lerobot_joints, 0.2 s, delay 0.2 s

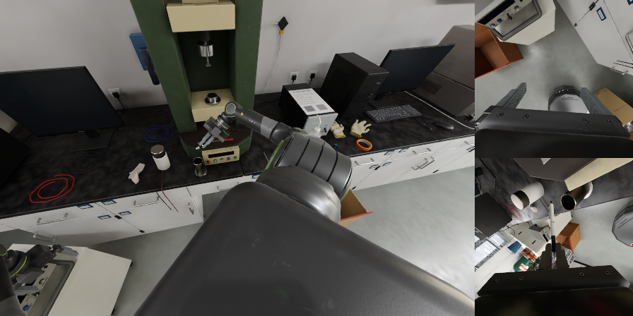R joints 7 54 84 -80 71 56, 513 -412 251, 40 66 -64, -76 -15 -63, 8. L joints 44 8 48 10 -91 5, 641 234 122, 0 0 -100, 0 -100 0, 110. Torso joints 880. Camera 99 -66 786, 34 -53 -78, -84 -55 0
{"right_j1.pos": 7.2, "right_j2.pos": 54.0, "right_j3.pos": 84.4, "right_j4.pos": -80.5, "right_j5.pos": 70.8, "right_j6.pos": 56.4, "right_grip.pos": 7, "left_j1.pos": 43.8, "left_j2.pos": 8.0, "left_j3.pos": 48.4, "left_j4.pos": 9.7, "left_j5.pos": -91.2, "left_j6.pos": 4.7, "left_grip.pos": 100, "t1.pos": 880.3}

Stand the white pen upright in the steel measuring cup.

{"right_j1.pos": 10.0, "right_j2.pos": 52.6, "right_j3.pos": 85.1, "right_j4.pos": -84.1, "right_j5.pos": 69.3, "right_j6.pos": 77.3, "right_grip.pos": 0, "left_j1.pos": 43.8, "left_j2.pos": 8.0, "left_j3.pos": 48.5, "left_j4.pos": 9.7, "left_j5.pos": -91.3, "left_j6.pos": 4.7, "left_grip.pos": 100, "t1.pos": 880.3}
